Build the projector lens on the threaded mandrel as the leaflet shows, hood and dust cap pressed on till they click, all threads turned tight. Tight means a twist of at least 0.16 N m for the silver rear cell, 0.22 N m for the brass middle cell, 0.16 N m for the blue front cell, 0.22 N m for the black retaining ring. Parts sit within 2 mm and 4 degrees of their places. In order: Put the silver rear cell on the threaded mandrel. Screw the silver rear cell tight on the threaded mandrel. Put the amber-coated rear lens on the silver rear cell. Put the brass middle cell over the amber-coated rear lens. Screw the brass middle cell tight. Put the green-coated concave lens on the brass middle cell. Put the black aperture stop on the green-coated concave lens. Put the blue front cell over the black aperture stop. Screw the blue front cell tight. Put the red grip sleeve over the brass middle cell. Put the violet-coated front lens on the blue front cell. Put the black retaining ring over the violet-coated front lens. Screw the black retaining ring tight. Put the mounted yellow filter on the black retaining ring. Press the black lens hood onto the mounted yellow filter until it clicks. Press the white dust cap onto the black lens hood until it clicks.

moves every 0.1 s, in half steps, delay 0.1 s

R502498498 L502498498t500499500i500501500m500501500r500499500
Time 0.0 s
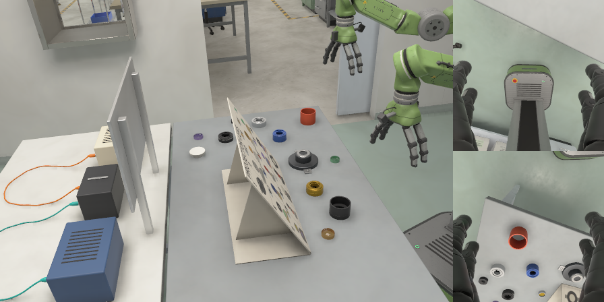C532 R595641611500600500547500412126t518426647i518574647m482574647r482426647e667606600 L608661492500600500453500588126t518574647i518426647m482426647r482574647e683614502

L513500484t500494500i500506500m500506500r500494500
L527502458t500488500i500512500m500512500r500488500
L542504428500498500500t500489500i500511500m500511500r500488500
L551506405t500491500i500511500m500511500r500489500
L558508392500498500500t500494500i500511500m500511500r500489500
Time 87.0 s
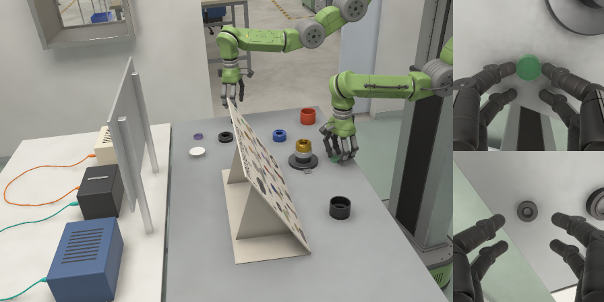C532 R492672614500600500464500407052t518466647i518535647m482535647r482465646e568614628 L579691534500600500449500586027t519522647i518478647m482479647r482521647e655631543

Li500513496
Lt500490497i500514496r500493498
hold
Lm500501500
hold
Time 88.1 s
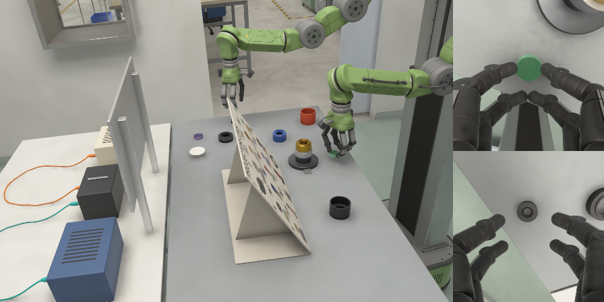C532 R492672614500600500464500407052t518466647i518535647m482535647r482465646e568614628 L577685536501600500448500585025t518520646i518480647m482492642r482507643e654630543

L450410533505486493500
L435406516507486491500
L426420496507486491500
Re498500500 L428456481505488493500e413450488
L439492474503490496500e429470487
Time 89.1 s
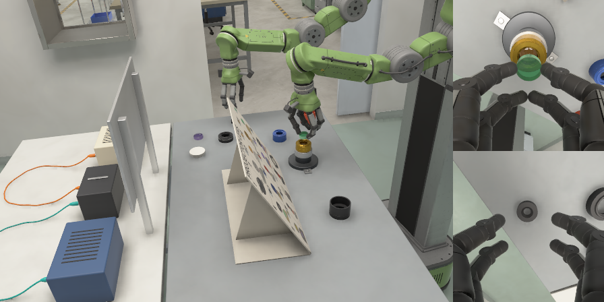C532 R492672614500600500464500407052t518466647i518535647m482535647r482465646e568614628 L552666537509599508435500576025t518520646i518480647m482492642r482507643e622616540

hold
hold
hold
L502500498
hold
L502500500
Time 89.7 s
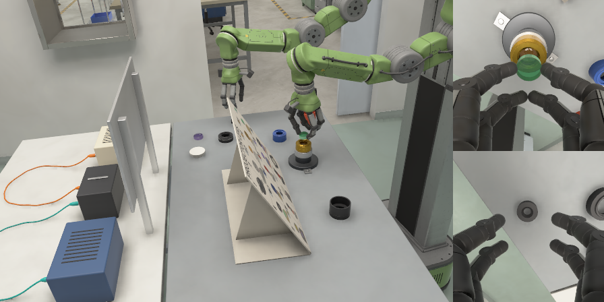C532 R492672614500600500464500407052t518466647i518535647m482535647r482465646e568614628 L552666537509599507435500576025t518520646i518480647m482492642r482507643e622616540

L502500500
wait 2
Re496508499 L504508501
L504516501
L504516499
L502510498
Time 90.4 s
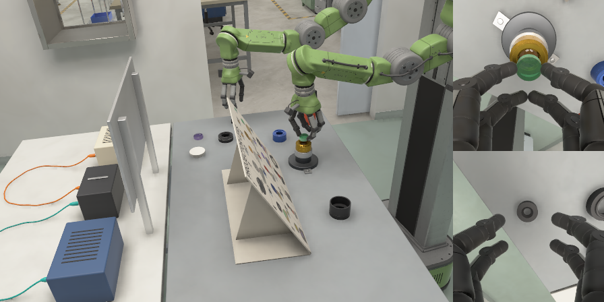C532 R492672614500600500464500407052t518466647i518535647m482535647r482465646e568615628 L552669537509599507435500576025t518520646i518480647m482492642r482507643e623618540

L502510500
L502508500
L500504498
L499504496t500493498i500511497
L499506496t500498499i500504499
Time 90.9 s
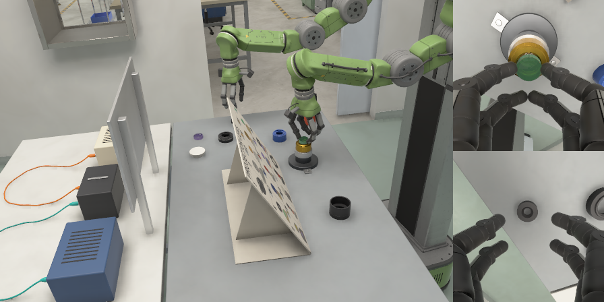C532 R492672614500600500464500407052t518466647i518535647m482535647r482465646e568615628 L552671537509599507435500576025t518520646i518480646m482492642r482507643e623619540

L500508498t500501500i500499500m500499500r500501500
L502508498t500501500i500498500m500498500r500502500
Lt500501500i500497501m500497500r500503500
Lt500502500i500496501m500497500r500503500
Lt500506500i500492502m500491502r500509502
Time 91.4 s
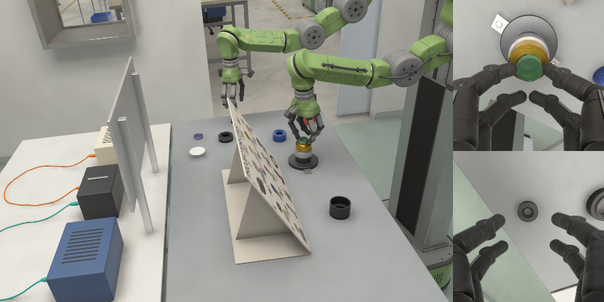C532 R492672614500600500464500407052t518466647i518535647m482535647r482465646e568615628 L551671536508599507435500576027t518523647i518480645m482490642r482509643e622619540

Lt500508500i500488502m500486503r500515503
Lt500504500i500487502m500486503r500515503
Li500486502m500489502r500511502
Li500486502r500506501
Li500499500m500496501r500504501
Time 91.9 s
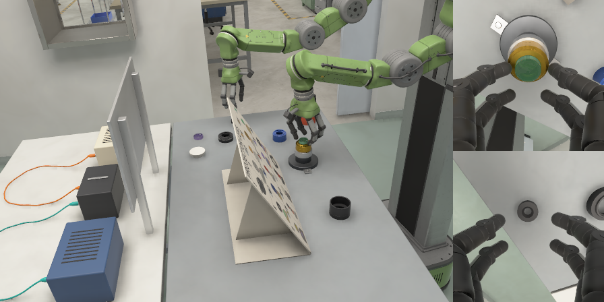C532 R492672614500600500464500407052t518466647i518535647m482535647r482465646e568615628 L551672536509599507435500576044t518529647i518470647m482475645r482525646e622620540

Li500504500
L504496501i500506500
hold
hold
L502498500
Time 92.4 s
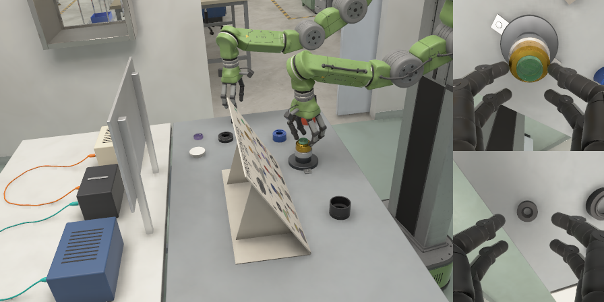C532 R492672614500600500464500407052t518466647i518535647m482535647r482465646e568615628 L551672536509599507435500576043t518529647i518471647m482471646r482529647e623620540

hold
hold
R493516505 L504492501
R484534510 L504484501
R484532510 L502478500
R489520504 L501472494
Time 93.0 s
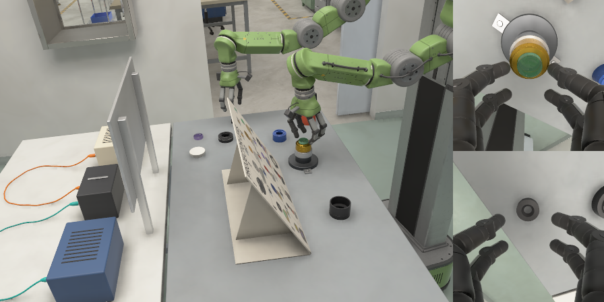C532 R490677615501600500464500407052t518466647i518535647m482535647r482465646e566614628 L552670536508599507435500576042t518529647i518471647m482471646r482529647e623619540

R496510501 L502458462498500502500
L504446424497500504500
L506450400497500504500
L507462390495500503500
L508470386495500505500
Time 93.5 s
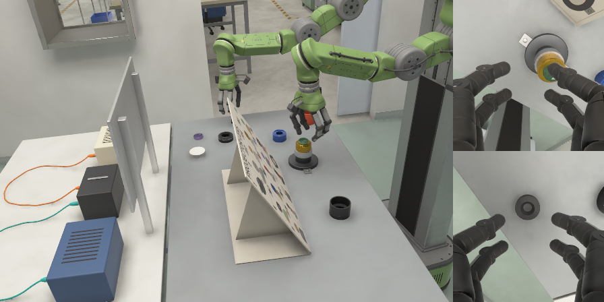C532 R488679616500600500464500407052t518466647i518535647m482535647r482465646e565613628 L552659520506600506435500576042t518529647i518471647m482471646r482529647e622613536

L506472386495500505500
L508474388495500505500
L507472392493500505500
L507476406
L508480426495500503500
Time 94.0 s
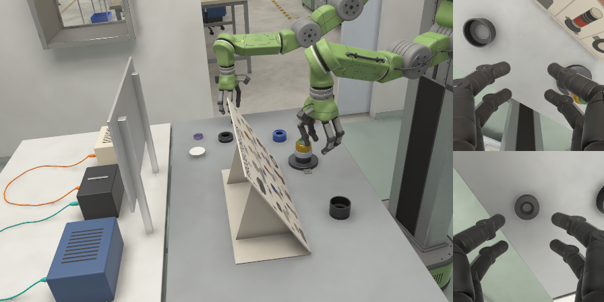C532 R488679616500600500464500407052t518466647i518535647m482535647r482465646e565613628 L553652490502600502435500576042t518529647i518471647m482471646r482529647e619607525

L506486448
L505490466
L502494484
hold
hold
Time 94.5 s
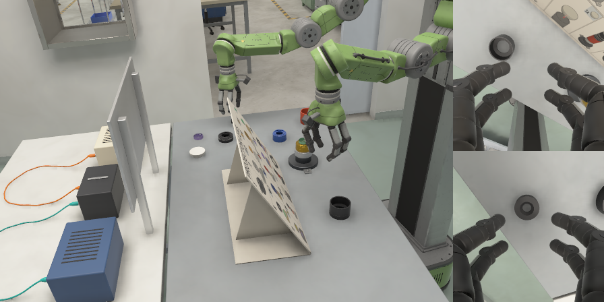C532 R488679616500600500464500407052t518466647i518535647m482535647r482465646e565613628 L554649479501600501435500576042t518529647i518471647m482471646r482529647e617604519

hold
hold
hold
L502500502
hold
hold
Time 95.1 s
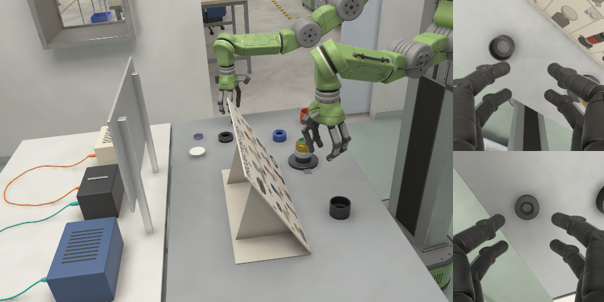C532 R488679616500600500464500407052t518466647i518535647m482535647r482465646e565613628 L554649479500600501435500576042t518529647i518471647m482471646r482529647e617604519

hold
R504522503502500500500
R504544503
R502550502
R502540502
R504528503
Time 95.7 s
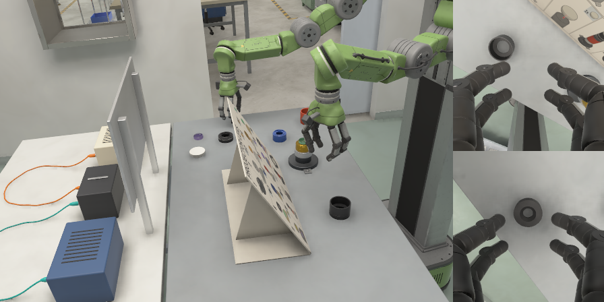C532 R488686616500600501464501407052t518466647i518535647m482535647r482465646e564612628 L554649479500600501435500576042t518529647i518471647m482471646r482529647e617604519

R504516501t500503500i500497500m500497500r500503500 L502498502
R504506501t500508500i500491500m500492500r500508500
R504502501t500512500i500488500m500488500r500512500
Rt500502499i500496499m500497499r500503499
Rt500506498i500491498m500491498r500509498
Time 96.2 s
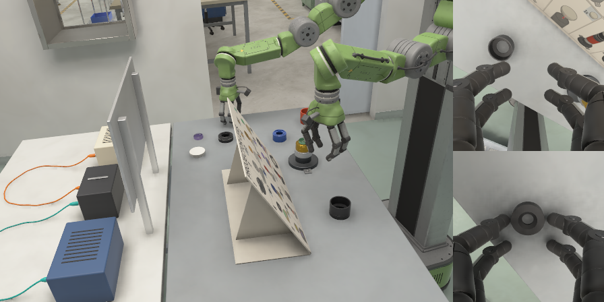C532 R488691616500600501464501407038t518473647i518527647m482528647r482472647e563611628 L554649480500600501435500576042t518529647i518471647m482471646r482529647e617604519

Rt500509497i500487496m500488496r500512496
Rt500510498i500487497m500487497r500513497
Rt500509498i500487496
Rt500509498i500486496
hold
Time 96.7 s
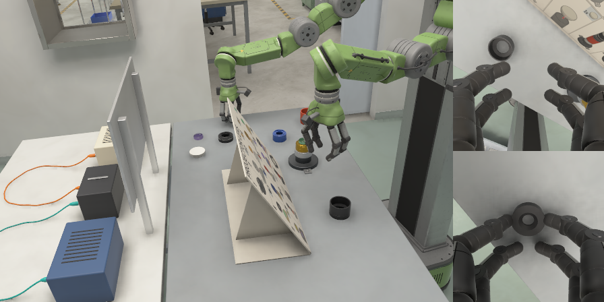C532 R488691616500600501464501407033t518476646i518525646m482514643r482486643e563611628 L553649480500600501435500576042t518529647i518471647m482471646r482529647e617604519

hold
R502486500
R504472499
R512458486500496500500
R525450470500492500500
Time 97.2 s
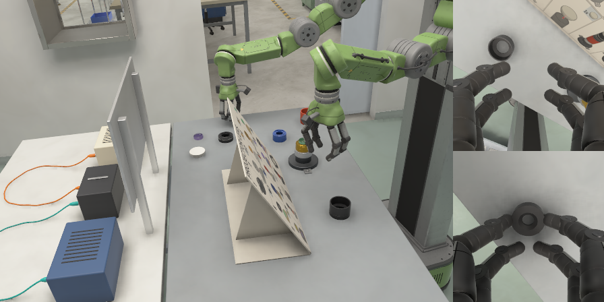C532 R488688616500600501464500407033t518476646i518524646m482513643r482487643e564612628 L553649480500600501435500576042t518529647i518471647m482471646r482529647e617604519

R537444443500488500500
R551444421500486500500
R559448408500484498500
R562456404500484498500
R562462404500484498500
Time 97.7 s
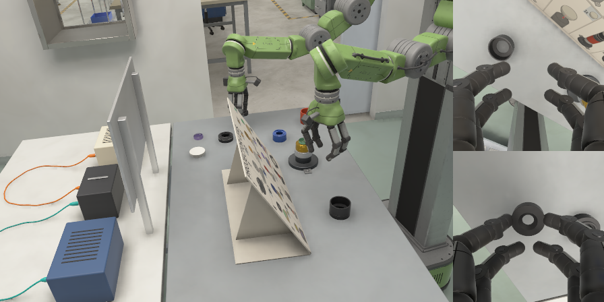C532 R498675600499600500474500403033t518476646i518524646m482513643r482487643e573618622 L554649480501600501435500576042t518529647i518471647m482471646r482529647e617604519

R564464405498484498500
R566466405498486498500
R568470403500486498500
R568476403500484498500
R568478403498484498500
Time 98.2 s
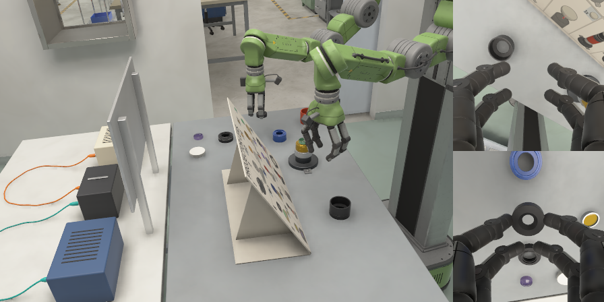C532 R515666574499600500488500401033t518476646i518524646m482513643r482487643e581620611 L553649479501600501435500576042t518529647i518471647m482471646r482529647e617604519

R570482404498484498500
R570486406500484500500
R571492408500486500500
R571498410498486500500
R561504423498488498500
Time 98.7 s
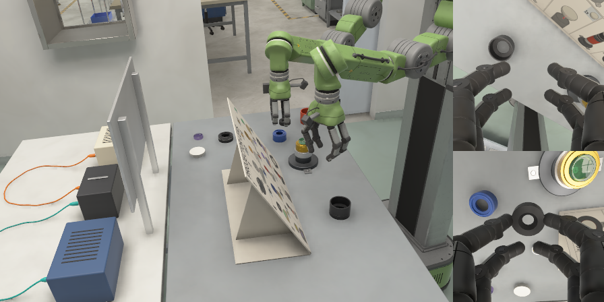C532 R533662548499600501502501400033t518476646i518524646m482513643r482487643e588618599 L554649479500600501435500576042t518529647i518471647m482471646r482529647e617604519

R548508441498490500500
R533510461498492500500
R522510479498494500500
R511506492
hold
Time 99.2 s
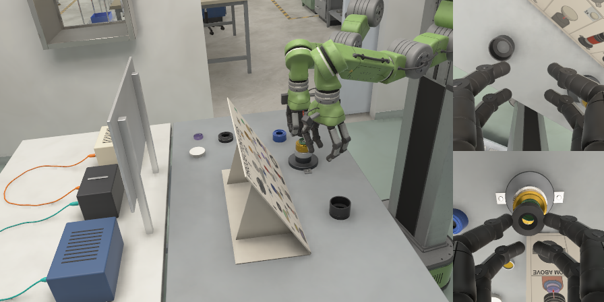C532 R544665533500600501511501401033t518476646i518524646m482513643r482487643e592617592 L554649479500600501435500576042t518529647i518471647m482471646r482529647e617604519

hold
hold
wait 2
R499498504
R499498506
hold
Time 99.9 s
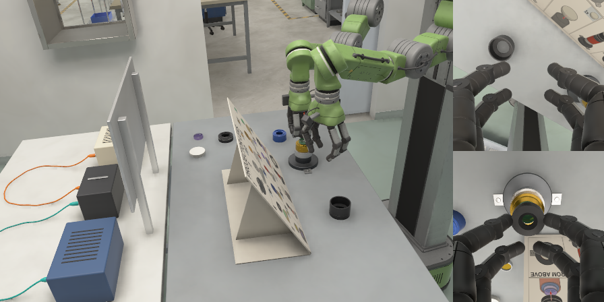C532 R544665533500600500511500401033t518476646i518524646m482513643r482487643e592617592 L554649479500600501435500576042t518529647i518471647m482471646r482529647e617604519

hold
hold
R502506502
R502514500502500500500
R502516502
R502514502
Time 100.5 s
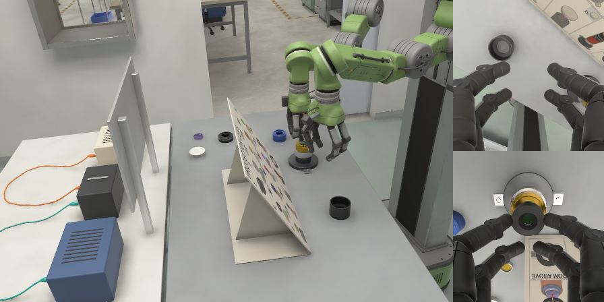C532 R544667533500600501511501401033t518476646i518524646m482513643r482487643e592617592 L554649479500600501435500576042t518529647i518471647m482471646r482529647e617604519

R501512504
R504508503t500508498i500490498
R502504502t500503499i500497499
R502502502t500499500i500501500m500501500r500499500
Rt500498500i500501500m500502500r500498500
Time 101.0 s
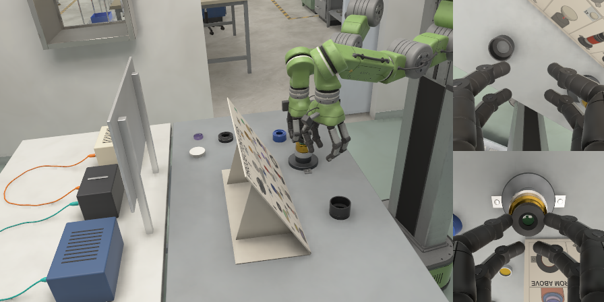C532 R544670533500600501511501401033t518475646i518525646m482513643r482487643e592618592 L554649479500600501435500576042t518529647i518471647m482471646r482529647e617604519

Rt500498500i500501500m500503500r500497500
Rt500498500i500502500m500503500r500497500
Rt500495500i500505500m500508501r500492501
R501498504t500493500i500507500m500514503r500485503
Rt500495500i500505500m500514503r500485503
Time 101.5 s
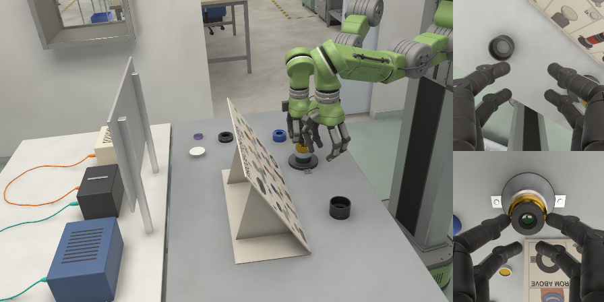C532 R544670533500600501511501401041t518471646i518528646m482517643r482483643e593618592 L554649479500600501435500576042t518529647i518471647m482471646r482529647e617604519

Rm500511502r500489502
Rm500506501r500494501
hold
R502492502
R502484502m500501500
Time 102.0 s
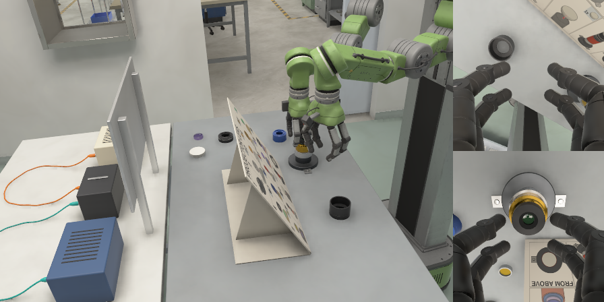C532 R544670533500600501511501401050t518467646i518533646m482532646r482468646e593618592 L554649479500600501435500576042t518529647i518471647m482471646r482529647e617604519

R502478502
R500472510500496500500i500501500m500502500r500499500
R491464545500474500500
R481460582500450500500
R477484606500438500500
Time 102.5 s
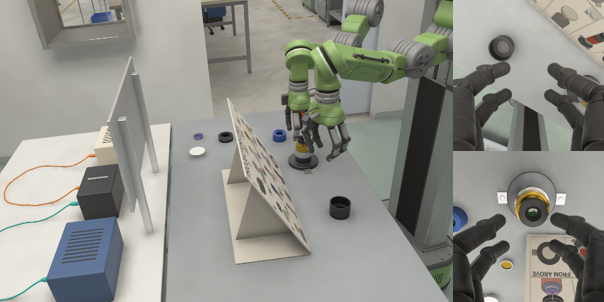C532 R543664536499600501519501402051t518467646i518533646m482534646r482467646e592618594 L554649479500600501435500576042t518529647i518471647m482471646r482529647e617604519

R476512614500434498500
R476536614502434498500
R475546605502436500500
R478550586502446500500
R482544564500458500500
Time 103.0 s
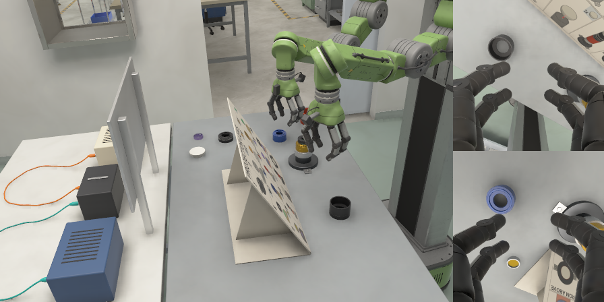C532 R536668564499600500570500428051t518467646i518534646m482534646r482467646e595624611 L554649480500600501435500576042t518529647i518471647m482471646r482529647e617604519

R487532543500470500500
R491522529502480500500
R498512516502490500500
hold
hold
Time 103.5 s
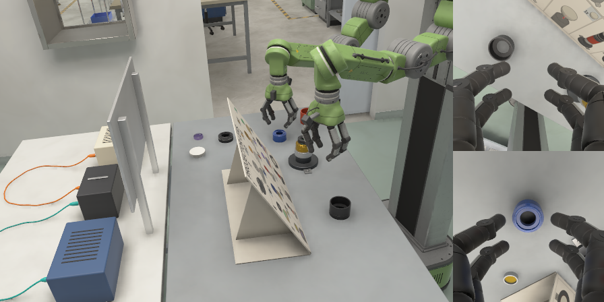C532 R533676575500600500586500448051t518467646i518534646m482534646r482467646e596627616 L554649479500600501435500576042t518529647i518471647m482471646r482529647e617604519

hold
hold
R500522502
R500546502
R502552502
R500542502t500502500i500498500m500498500r500502500
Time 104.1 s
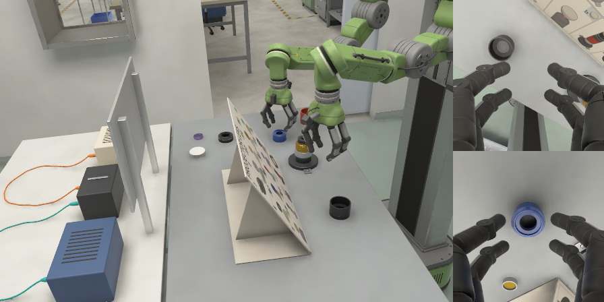C532 R533681575500600500586500448051t518467646i518534646m482534646r482467646e597629617 L554649479500600501435500576042t518529647i518471647m482471646r482529647e617604519

R502530502t500505500i500495500m500495500r500504500
R502516502r500504500
R502506502t500505500i500495500m500496500r500504500
R502504502t500505500i500495500m500496500r500504500
Rt500505500i500495500m500496500r500504500
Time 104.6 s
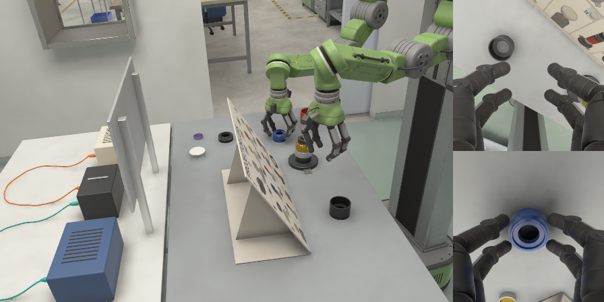C532 R533688574500600500586500448041t518472646i518529646m482530646r482470646e597631617 L554649479500600501435500576042t518529647i518471647m482471646r482529647e617604519

Rt500505500i500495500m500496500r500504500
Rt500499500i500501500m500496500r500504500
Rt500501500i500498500m500499500r500501500
Rt500506498i500491498m500493498r500507498
Rt500510497i500486496m500488497r500511497
Rr500511497
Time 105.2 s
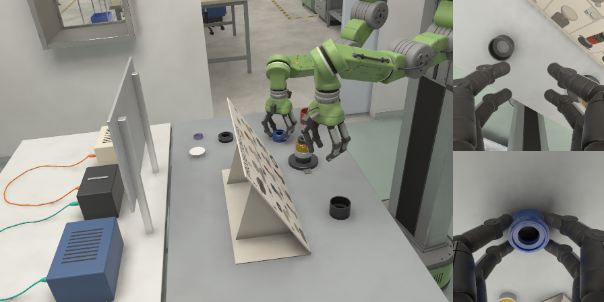C532 R533688575500600500586500448034t519475647i518525647m482526646r482474646e597631617 L554649479500600501435500576042t518529647i518471647m482471646r482529647e617604519

hold
R502496502i500489497
R502486502r500511497
R502472500500496500500
R506454491500482500500
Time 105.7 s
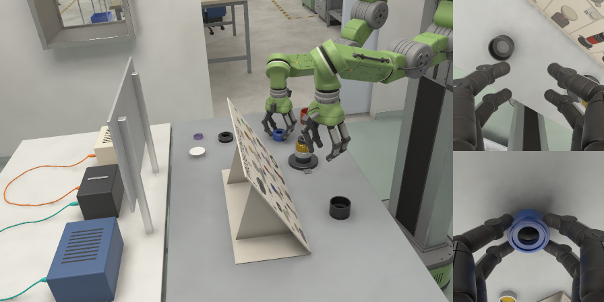C532 R533687575500600500586500448033t519476646i518525646m482525646r482475646e597631617 L554649479500600501435500576042t518529647i518471647m482471646r482529647e617604519

R510438477500466500500
R517426456500448500500t500510497i500486496m500487496r500513496
R524416435500436500500t500511497i500485496m500486496r500515496
R531418420500432500500i500484495m500485495r500516495
R534426412500430500500
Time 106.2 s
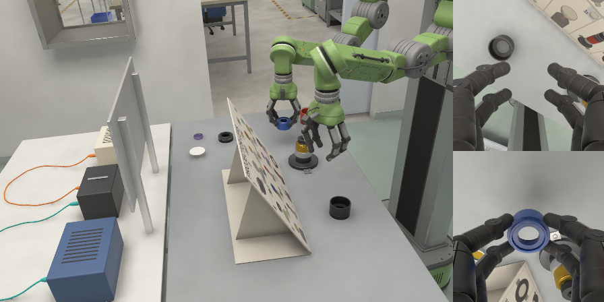C532 R536669563499600500599501488032t519476646i518525646m482525646r482475646e596624612 L554649480500600501435500576042t518529647i518471647m482471646r482529647e617604519

R539442407500430500500
R542458403500432500500
R538484415500442500500
R531504432500454500500
R521512455498468500500
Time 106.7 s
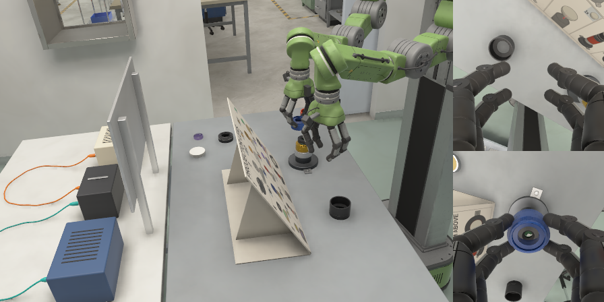C532 R546659539499600501589500545032t519477646i518525646m482525646r482475646e595613598 L554649479500600501435500576042t518529647i518471647m482471646r482529647e617604519

R515510472498480500500
R508506489498490500500
hold
hold
hold
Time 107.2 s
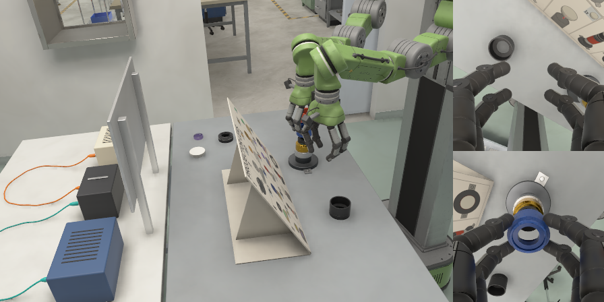C532 R549661533500600500582500557032t519477646i518525646m482525646r482475646e595612593 L554649479500600501435500576042t518529647i518471647m482471646r482529647e617604519

R499506504
R499514506
R499514506
R499514504
R502516502
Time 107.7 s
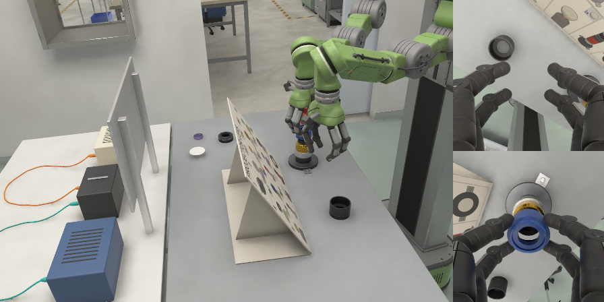C532 R548663534500600500582500557032t519477646i518525646m482525646r482475646e595613594 L554649479500600501435500576042t518529647i518471647m482471646r482529647e617604519

R502516502
R502516502
R501516504
R502512502
R502506502
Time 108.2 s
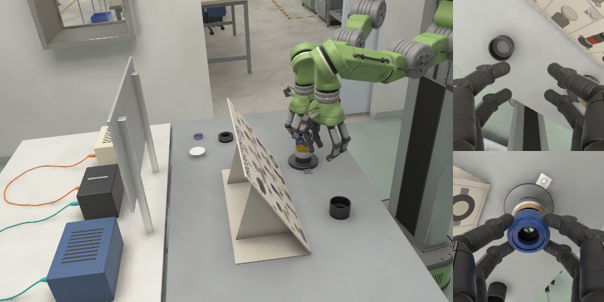C532 R548668534500600500582500557032t519477646i518525646m482525646r482475646e596615594 L554649479500600501435500576042t518529647i518471647m482471646r482529647e617604519

hold
hold
R502500502500544500500
R502500502500588500500
R502500502498606500500
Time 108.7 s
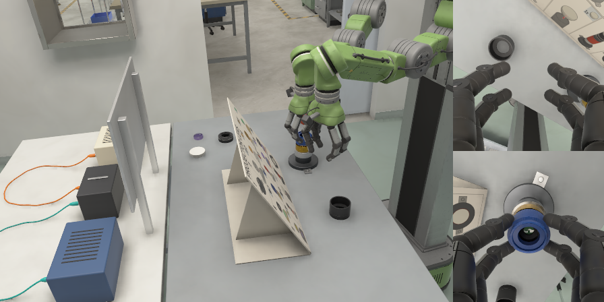C532 R548669534500600500592500538032t519477646i518525646m482525646r482476646e595616594 L554649479500600501435500576042t518529647i518471647m482471646r482529647e617604519

R502500502498606500500
R502500502500608500500
R502500502500608500500
R500500502500606500500
R500500502498606500500
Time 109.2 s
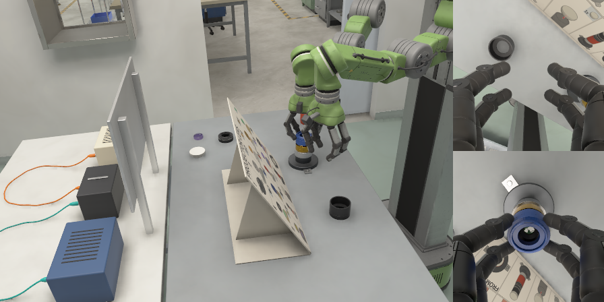C532 R548669534500600500583500444032t519477646i518525646m482525646r482476646e595618594 L554649479500600501435500576042t518529647i518471647m482471646r482529647e617604519

R500500502498608500500
R500500502500608500500
R500500502500606500500t499511497i501483495m501485496r501515496
R500500502500606500500i501484495m501485496r501515496
R500500502500608500500i501484495m501485496r501515496
